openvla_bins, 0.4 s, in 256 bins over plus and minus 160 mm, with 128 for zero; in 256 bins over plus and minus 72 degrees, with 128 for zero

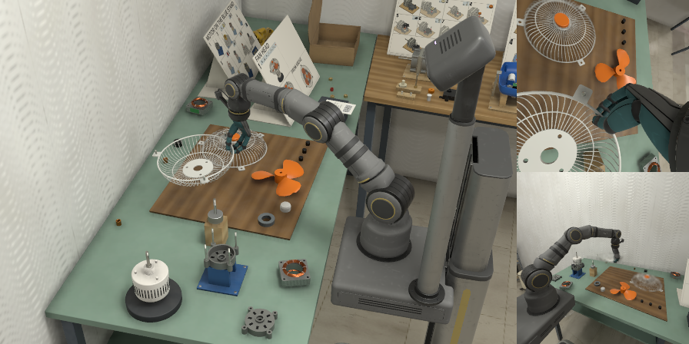R -87 -72 1973, -53 81 25, 71 27 65, 2, tips 14 34 103, 17 48 104, 4 49 105. Base. Camera 1297, -1 -81 -59

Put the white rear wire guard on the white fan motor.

114 124 86 128 122 123 0 128 128 128 128 128 128 128 128 128 128 128 128
